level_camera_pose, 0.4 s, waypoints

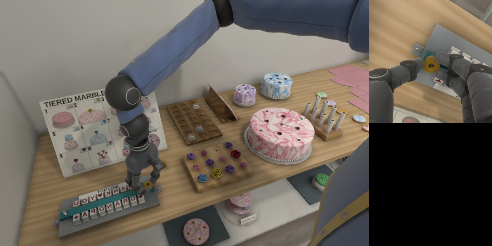R -149 657 478, 0 100 0, -73 0 -69, 17, tips 0 -22 177, 15 18 178, -15 18 177. Camera 1563, -2 64 77, 100 3 0
R463664369500600500427500431017t500500500i500500500m500500500

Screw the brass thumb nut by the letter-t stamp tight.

R462664369500600500400500504003t500511496i500494498m500493497
